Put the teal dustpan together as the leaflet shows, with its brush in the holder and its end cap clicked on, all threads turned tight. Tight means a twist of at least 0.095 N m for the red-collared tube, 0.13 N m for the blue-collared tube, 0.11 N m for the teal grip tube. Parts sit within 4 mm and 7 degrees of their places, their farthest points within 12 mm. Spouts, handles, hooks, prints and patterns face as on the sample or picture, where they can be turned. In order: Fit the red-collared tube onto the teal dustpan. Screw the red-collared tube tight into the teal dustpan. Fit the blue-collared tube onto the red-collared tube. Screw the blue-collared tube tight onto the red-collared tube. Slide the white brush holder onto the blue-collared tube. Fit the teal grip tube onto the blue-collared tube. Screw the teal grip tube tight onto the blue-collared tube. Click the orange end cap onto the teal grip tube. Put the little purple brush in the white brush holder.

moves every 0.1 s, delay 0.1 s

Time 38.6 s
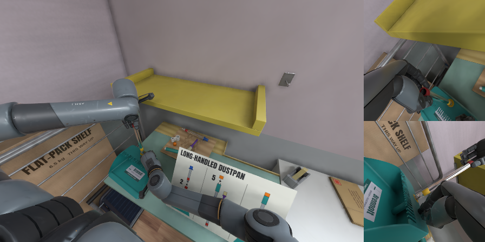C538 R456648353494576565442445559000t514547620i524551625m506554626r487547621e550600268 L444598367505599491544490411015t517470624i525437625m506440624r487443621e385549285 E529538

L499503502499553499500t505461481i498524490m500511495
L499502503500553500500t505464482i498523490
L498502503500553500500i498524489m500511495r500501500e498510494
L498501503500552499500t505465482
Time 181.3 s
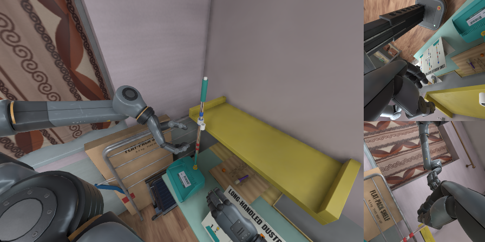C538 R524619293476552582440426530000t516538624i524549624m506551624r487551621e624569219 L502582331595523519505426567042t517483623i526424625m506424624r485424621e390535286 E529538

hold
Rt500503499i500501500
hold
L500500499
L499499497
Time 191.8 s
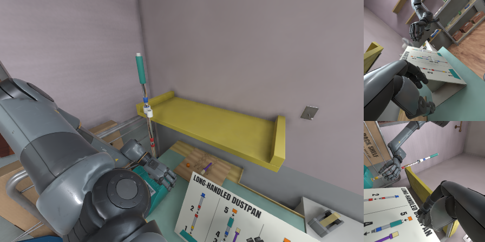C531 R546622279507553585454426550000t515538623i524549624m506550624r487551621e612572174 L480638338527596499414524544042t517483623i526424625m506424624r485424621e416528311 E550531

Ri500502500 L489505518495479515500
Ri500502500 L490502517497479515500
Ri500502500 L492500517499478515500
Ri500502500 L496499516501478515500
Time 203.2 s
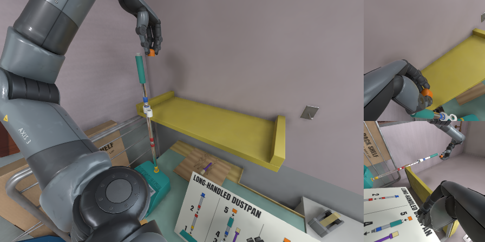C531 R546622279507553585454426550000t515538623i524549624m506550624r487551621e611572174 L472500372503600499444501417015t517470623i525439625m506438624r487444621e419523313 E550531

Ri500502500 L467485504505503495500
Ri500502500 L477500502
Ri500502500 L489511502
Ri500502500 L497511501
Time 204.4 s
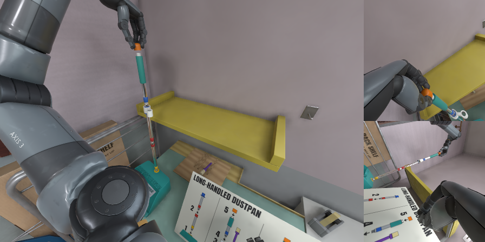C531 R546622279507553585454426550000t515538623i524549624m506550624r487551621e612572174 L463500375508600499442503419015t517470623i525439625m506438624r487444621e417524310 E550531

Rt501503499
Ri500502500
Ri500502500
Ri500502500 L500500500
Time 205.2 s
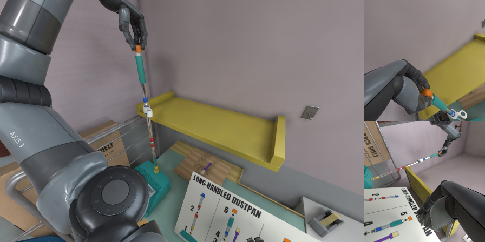C531 R546622279507553585454426550000t515538623i524548624m506550624r487551621e612572174 L463501375508600499442503419015t517470623i525439625m506438624r487444621e416524309 E550531

Ri500502500 L499503499
L500503500
Ri500502500 L500503500
L500504500
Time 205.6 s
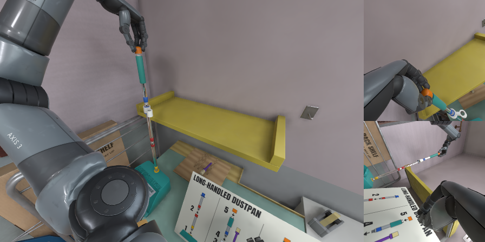C531 R546622279507553585454426550000t515538623i524548624m506550624r487551621e612572174 L463503375508600499442503419015t517470623i525439625m506438624r487444621e416524308 E550531

L500503500t504478492i499518492
Ri500502500
Ri500502500 L500501500
Ri500502500
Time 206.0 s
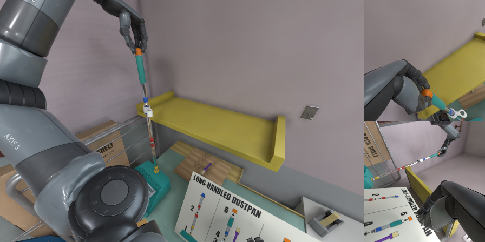C531 R546622279507553585454426550000t515538623i524548624m506550624r487551621e612572174 L463504375508600499442503419015t516471623i525440624m506438624r487444621e415524307 E550531

Ri500502500 L500500500
Ri500502500 Lt505472489i498519492m500507497
Ri500502500 L500501501t507463484i498524489m500510496
Ri500502500 L501501501499500501500t507462482i498525488
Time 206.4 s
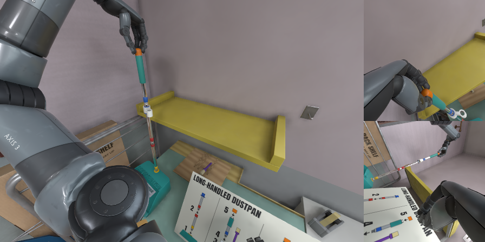C531 R546622279507553585454426550000t515538623i524548624m506550624r487551621e612572174 L463504375508600499442503419014t516470623i525440624m506438624r487444621e415524307 E550531

Ri500502500 L501503501t507461482i498527488m500512496r500501500
Ri500502500 L501505501m500512495
Ri500502500 L500508501i498527487
Ri500502500 L499511501
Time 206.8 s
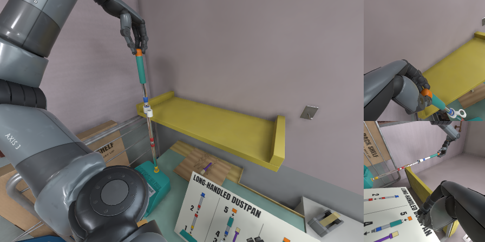C531 R546622279507552585454426550000t515538623i524548624m506550624r487551621e611572175 L463504376507600499442503419014t515470623i525441625m506438624r487445621e415524308 E550531

Ri500502500 L499514502
Ri500502500 L500517504t507460480i498524489
Ri500502500 L500519506
Ri500502500 L500521506
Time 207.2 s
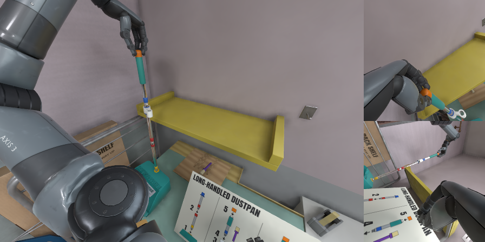C531 R546622280507552585454426549000t515538623i524548624m506550624r487551621e611572176 L463505376508600500442504419013t515469623i525440625m506437624r487445621e414525307 E550531

Ri500502500 L500522507
Ri500502500 L500521508
Ri500502500 L500517509
Ri500502500 L500512509
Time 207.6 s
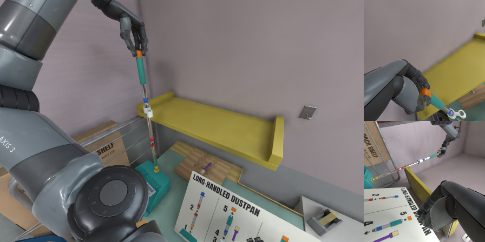C531 R546622280507552585454426549000t515538623i524548624m506550624r487551621e611572176 L463505376508600500442505419013t514468622i525440625m506436624r487445621e413525307 E550531

Ri500502500 L500507508
Rt501504499i500502500 L500502506
Ri500502500 L500499504
Ri500502500 L500498502
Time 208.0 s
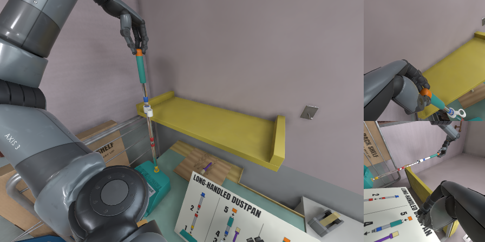C531 R546622279507553585454426550000t515538623i524548624m506550624r487551621e612572174 L463504376507600498442502419014t514468622i525440625m506436624r487445621e415524308 E550531

Ri500502500 L499498500
Ri500502500
Ri500502500
hold
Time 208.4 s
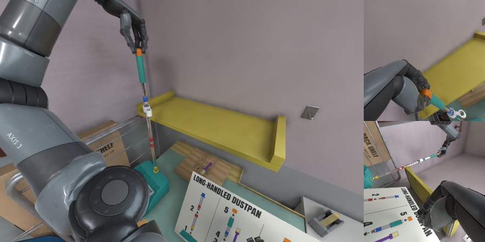C531 R546622279507553585454426550000t515538623i524548624m506550624r487551621e612572174 L463504376507600498442502419014t513468622i525440625m506436625r487445621e416524308 E550531

hold
hold
L501499499499501500500t508467485i498521491m500512495
L500500499499502500500t503485496i499509497m500505498
L500500499t500501500i500499500m500499500
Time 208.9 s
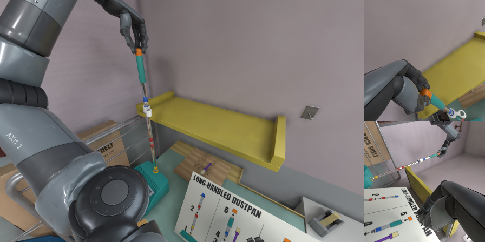C531 R546622279507553585454426550000t515538623i524548624m506550624r487551621e612572174 L463504376507600497441502419014t513469622i525440625m506436625r487445621e416524308 E550531

Rt501503499 L500500499r500499500
L500500500500501500500t500501499i500498500m500498500r500497500
L500498500t500501500i500498500m500498500r500496500
L499490500500501501500t500503500i500495500m500495500r499494500
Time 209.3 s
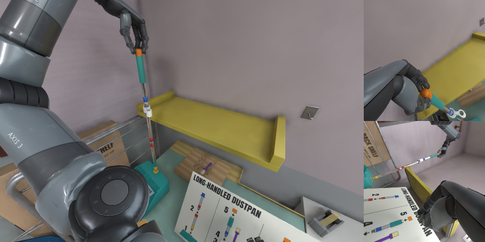C531 R546622279507553585454426550000t515538623i524548624m506550624r487551621e612572174 L463504376507600497440502420019t513472623i525438625m506434625r487444621e416524309 E550531

L500482499t502509500i501489499m500490500r499485500e512496515
L512479499503502499500t503510501i501488500m500490500e512495513
L525479499507504496500t503507501i501492500m500495500r499489500
Ri500503500 L537485497508508495500r499494500
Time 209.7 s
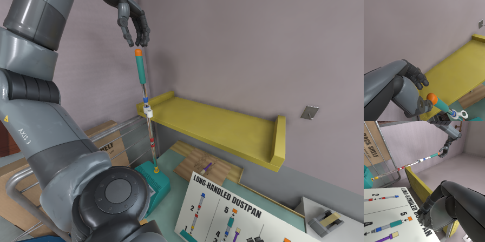C531 R546622279507553585454426550000t515538623i524548624m506550624r487551621e612572174 L466496375508600501438505422039t515480623i526426625m506424625r485429621e421523315 E550531

L546493495507512496500t501501500
L550497494506514497500t501500500
Ri500502500 L550498493505516498500
Ri500502500 L548498490504517498500
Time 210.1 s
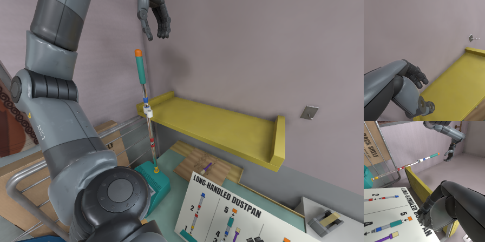C531 R546622279507552585454426550000t515538623i524549624m506550624r487551621e612572174 L486493373514599509425516436041t516482624i526424625m506424625r485425621e429527327 E550531

L546498488504518499500
L541498485504518500500
L536499483503518499500e521502513
L529501482503518499500e511500506
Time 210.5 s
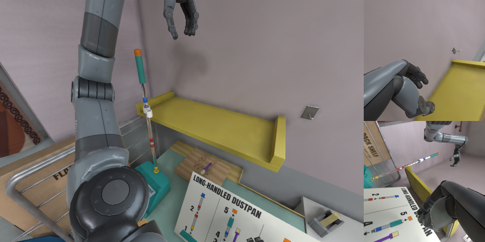C531 R546622279507553585454426550000t515538623i524548624m506550624r487551621e611572174 L505492368518598510411520459041t517482624i526424625m506424625r485425621e442531337 E550531

L525503482503518499500e508501504
L521506482503518499500e506504504
L519509482503519499500
L516512482503519499500
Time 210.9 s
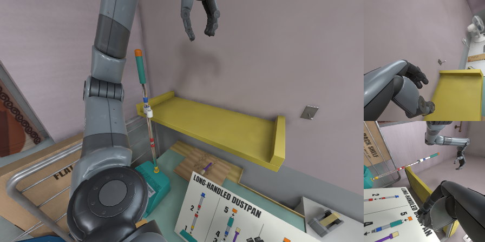C531 R546622279507553585454426550000t515538623i524548624m506550624r487551621e612572174 L516494360521597510404523486041t517482624i526424625m506424625r485425621e446532339 E550531

L514514481503518499500
L510516480503518499500
L507518481504517499500
L504517485503514499500
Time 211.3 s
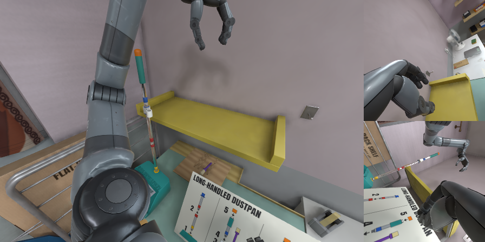C531 R546622279507553585454426550000t515538623i524548624m506550624r487551621e612572174 L522501351525596509404524515041t517482624i526424625m506424625r485425621e444537340 E550531

L502513489502510499500
L501507494501506500500
hold
L500500500
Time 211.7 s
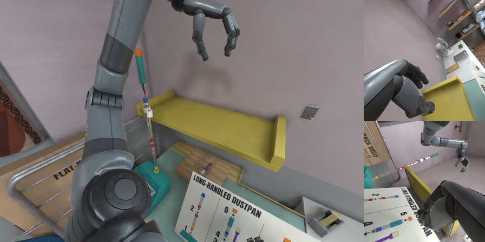C531 R546622279507553585454426550000t515538623i524548624m506550624r487551621e612572174 L523505347527596508407523528041t517482624i526424625m506424625r485425621e443539340 E550531

hold
L500501500
L501508498501502500500
L503518495502506500500
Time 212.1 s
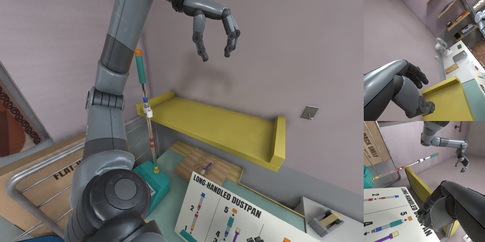C531 R546622279507553585454426550000t515538623i524548624m506550624r487551621e612572174 L523507347527596509407523529041t517482624i526424625m506424625r485425621e442540340 E550531

L504529492503509501500
L503538489504511501500
L501544487505511500500
L498547485505511498500
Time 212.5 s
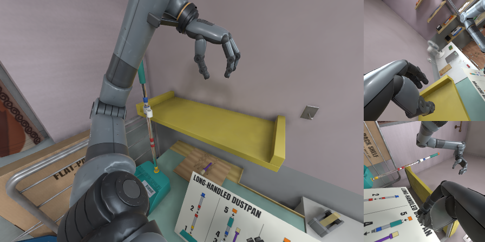C531 R546622279507553585454426550000t515538623i524548624m506550624r487551621e612572174 L525522342528596510413520544041t517482624i526424625m506424625r485425621e442553342 E550531

L495547485504511497500
L494547485504511496500
L496548487503513495500
L499549489501514494500
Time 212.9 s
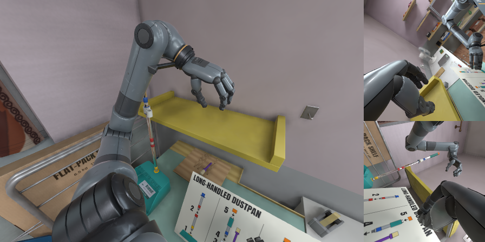C531 R546622279507553585454426550000t515538623i524548624m506550624r487551621e612572174 L523543336536593511424523560041t517482624i526424625m506424625r485425621e443578340 E550531

L502549492499516493500
L505548494499517492500
L507548495499516492500
L508548495499515492500
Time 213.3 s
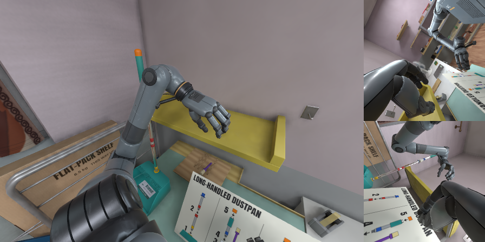C531 R546622279507553585454426550000t515538623i524548624m506550624r487551621e612572174 L525565333549587499444532576041t517482624i526424625m506424625r485425621e445600329 E550531

L508549495500514491500
L507550496501512489500
L505550498503507488500
L503549500505502487500
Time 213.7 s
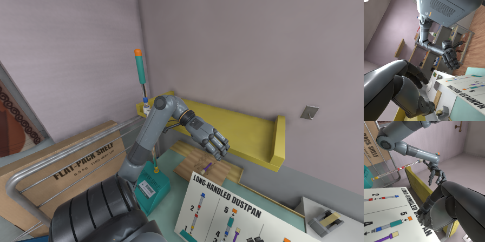C531 R546622279507553585454426550000t515538623i524548624m506550624r487551621e611572174 L529586331561578491463538585041t517482624i526424625m506424625r485425621e445615314 E550531

L499546503506496487500
L496542508506491487500
L495537515505487488500
L497533520504485490500
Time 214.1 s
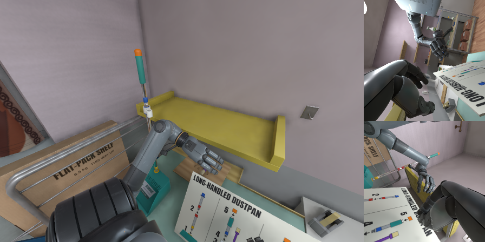C531 R546622279507553585454426550000t515538623i524548624m506550624r487551621e612572174 L528605335576565505461539584041t517482624i526424625m506424625r485425621e442625293 E550531

L502531525504484492500
L506531529503483495500
L510530532500483497500
L514529534498483499500
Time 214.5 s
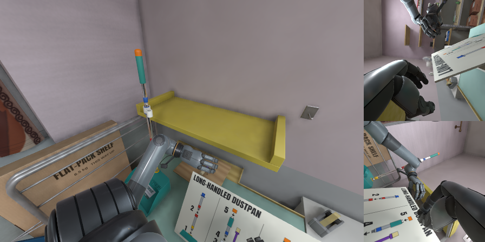C531 R546622279507553585454426550000t515538623i524548624m506550624r487551621e612572174 L531618348578557526445541573041t517482624i526424625m506424625r485425621e445628283 E550531

L515530534496485501500
L514533532495487502500
L511537527495489503500
L508540522495492505500
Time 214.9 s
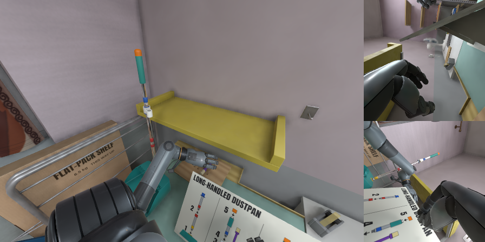C531 R546622279507553585454426550000t515538623i524549624m506550624r487551621e612572174 L536633362570561537431544558041t517482624i526424625m506424625r485425621e450629283 E550531

L505543519494495508500
L502543517493498511500
L500541516492502513500
Ri500502500 L500536516492504515500
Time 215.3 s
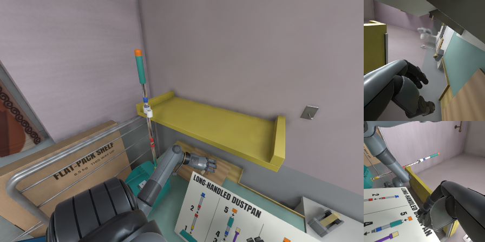C531 R546622279507552585454426550000t515538623i524549624m506550624r487551621e612572174 L537652370559574532424538552041t517482624i526424625m506424625r485425621e453628292 E550531

L500528515493505516500
L499521514493506516500
L498515512493507516500
L498511511493507516500
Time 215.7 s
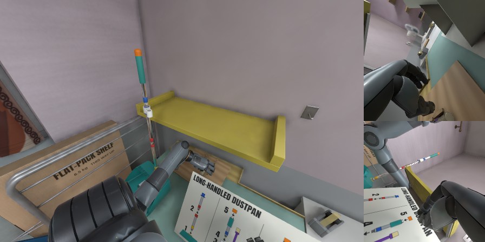C531 R546622279507553585454426550000t515538623i524548624m506550624r487551621e612572174 L536663376541589518421526555041t517482624i526424625m506424625r485425621e457624307 E550531

L498508511494507516500
L498506511494507516500
L498504510494507517500
L498502509495507517500
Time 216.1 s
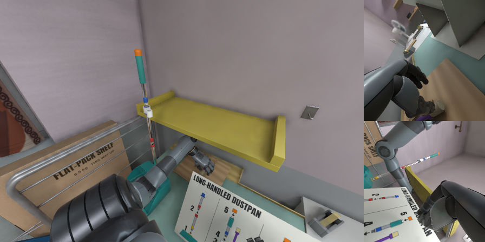C531 R546622279507553585454426550000t515538623i524548624m506550624r487551621e612572174 L534667380519598506423512562041t517482624i526424625m506424625r485425621e465616320 E550531

L498500508496506515500
L498498507497505513500
L499498504498503508500
hold
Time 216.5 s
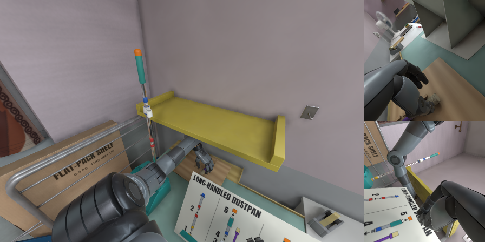C531 R546622279507553585454426550000t515538623i524548624m506550624r487551621e611572174 L533667383501600500426501567041t517482624i526424625m506424625r485425621e472609328 E550531

hold
hold
L499509501501501500500
L498518503
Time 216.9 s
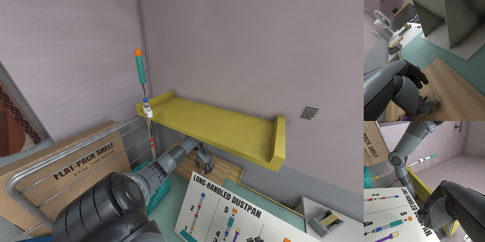C531 R546622279507552585454426550000t515538623i524548624m506550624r487551621e612572174 L533668383501600500427500568041t517482624i526424625m506424625r485425621e473609328 E550531

L499520503
L500518501
L500510500
hold
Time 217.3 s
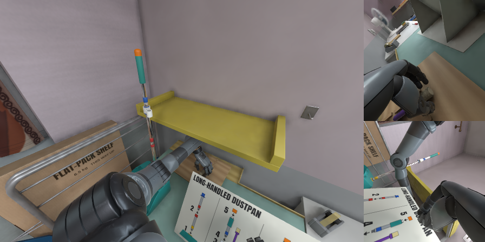C531 R546622279507553585454426550000t515538623i524548624m506550624r487551621e612572174 L532675384500600500427500568041t517482624i526424625m506424625r485425621e476608328 E550531

hold
Ri500503500 L500500500500501499500t500497500i500504500m500503500r500503500
Ri500503500 L500500500500502499500t500495500i499506500m500505500r500506500
Ri500503500 L500500500500501500500t500495500m500505500
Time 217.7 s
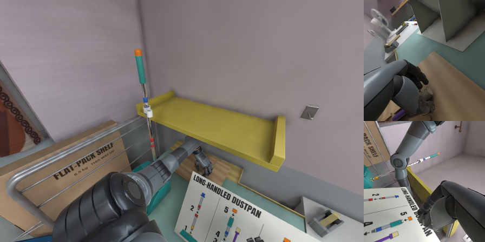C531 R546622279507553585454426550000t515538623i524549624m506550624r487551621e612572174 L532675384501600500428501569036t517480624i526428625m506427625r485427621e476608329 E550531

L500500500500499500500t500495500i499506500m500505500r500506500
Ri500502500 Lt500496500i499506500m500505500r500506500
Lt500496500i499506500m500505500r501506500
Lt500496500i499506500m500505500r501506500
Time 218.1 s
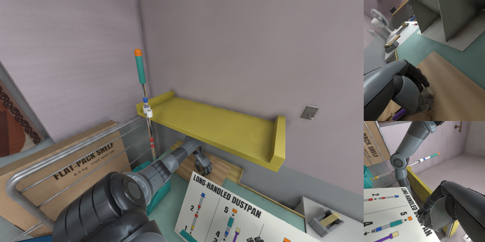C531 R546622279507553585454426550000t515538623i524548624m506550624r487551621e612572174 L532675384501600500427501569024t517474624i525435625m506433625r486435621e476608329 E550531

Ri500503500 Lt500496500i499506500m500505500r501506500
Ri500503500 Lt500498500i499507500m500505500r501506500
Ri500503500 Lt500500499i500501499m500505500r500504500
L501500499m500505500r500500499
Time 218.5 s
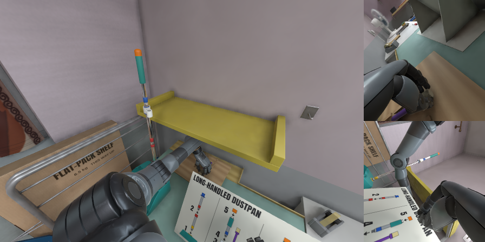C531 R546622279507553585454426550000t515538623i524549624m506550624r487551621e612572174 L532675384502600500427501569019t517474624i525439626m506439625r486441622e476608328 E550531

L501500498m500506500
Ri500502500 Lt500493499i500505499m500501499r500502499
Lt501487498i499509499m500502498r500501500
L501498500t501481495i499511497m500503497r500501500
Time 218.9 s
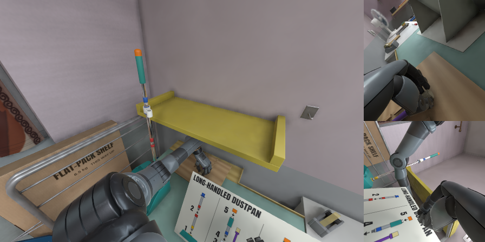C531 R546622279507553585454426550000t515538623i524548624m506550624r487551621e612572174 L533675384501600500427501569016t517473623i525440625m506440625r486442621e476609328 E550531

Ri500503500 L501495500t502482495i499511496m500505497r500502500
Ri500503500 L500488500t501487497i499509497m500505498r500501500
Ri500503500 L499482500r500502499
Ri500503500 L500479500
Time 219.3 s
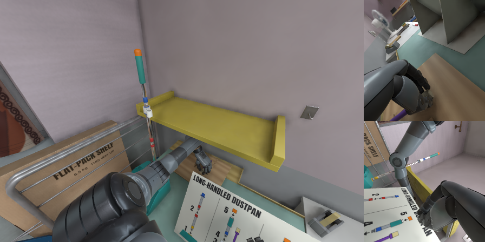C531 R546622279507553585454426550000t515538623i524549624m506550624r487551621e612572174 L533671384501600501427501569015t516472624i525441625m506441625r486442621e474609328 E550531

L500481500t502487497
Ri500502500 L500488500
Ri500502500 Lr500500501
hold
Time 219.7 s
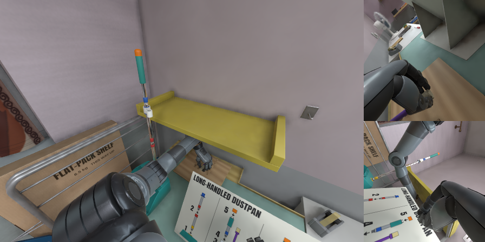C531 R546622279507553585454426550000t515538623i524548624m506550624r487551621e612572174 L533665384501600501427501569015t517473624i525441625m506441625r486442620e472609328 E550531

Ri500503500
Ri500503500 L499501500500499500500m500504498r500502499
Ri500503500 L494505497502495500500
Ri500503500 L488509494504490500500
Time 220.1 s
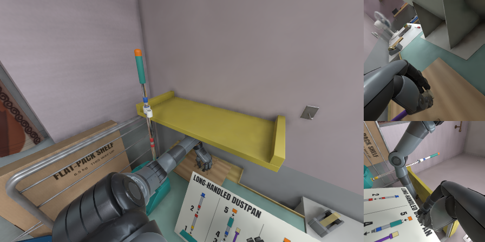C531 R546622279507553585454426550000t515538623i524549624m506550624r487551621e611572174 L532666383501600502425500566015t517473624i525441625m506441625r487443621e470610327 E550531

L481512492505483499500e469523472
Ri500502500 L475511490507478498500e464526462
Ri500502500 L472506488508476499500t501486497i499509497
L471499487509476500500t501484496i499510497
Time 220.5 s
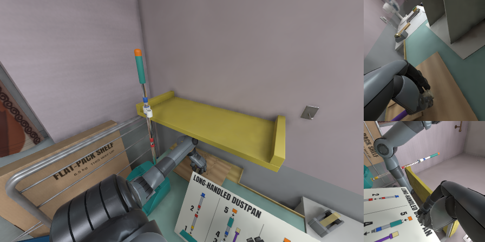C531 R546622279507553585454426550000t515538623i524548624m506550624r487551621e612572174 L522670379501599512409496540015t517473624i525441625m506441625r487443620e455620312 E550531

Ri500503500 L472491487509476500500t502482495i499511496m500505498
Ri500503500 L473483488509475501500i499512496
Ri500503500 L475475490509475502500t502482495
Ri500503500 L477470490509476503500e488506463
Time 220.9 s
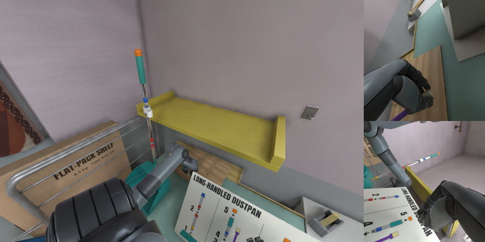C531 R546622279507553585454426550000t515538623i524549624m506550624r487551621e612572174 L509663375493597524400492503014t517472624i525441625m506441625r487443621e443625293 E550531

Ri500503500 L480467490509476504500e495506467
Ri500502500 L483467491510476505500e500505472
Ri500502500 L488468491510476505500
L491469490510477505500
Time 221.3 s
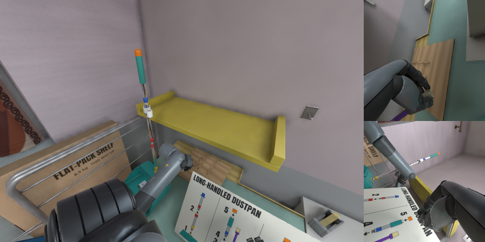C531 R546622279507552585454426550000t515538623i524548624m506550624r487551621e612572174 L501649371477592533407489465014t517472624i525441625m506441625r487443621e442627280 E550531

Ri500503500 L493470490510477506500
Ri500503500 L495472489511476506500e507503493
Ri500503500 L497474489512476504500e501501498
Ri500503500 L498475488513477503500e505502498
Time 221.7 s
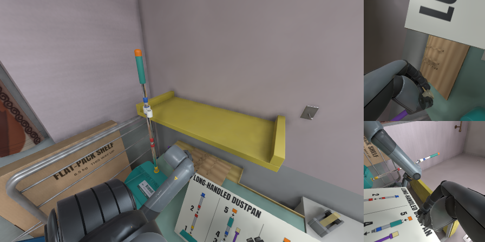C531 R546622279507553585454426550000t515538623i524549624m506550624r487551621e611572174 L497636366459584535426492433014t517472624i525441625m506441625r487443621e444628275 E550531

Ri500503500 L498474487513478502500e507502498
Ri500503500 L497475485514478501500e505501501
Ri500502500 L496477484515478499500e501501503
L496477484516478498500e504501501
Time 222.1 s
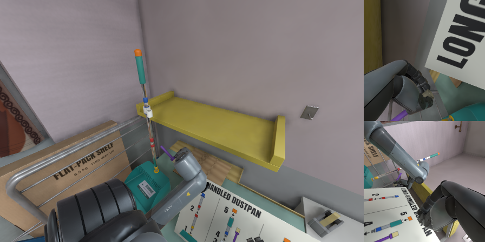C531 R546622279507553585454426550000t515538623i524549624m506550624r487551621e611572174 L496624359447576536453509412014t517472624i525441625m506441625r487443620e446629275 E550531

L495476485516480496500e508502498
Ri500503500 L495476486517481495500e509503498
Ri500503500 L496475488518482494500e510503500
Rt500503499i500503500 L496473490518483493500e511502502
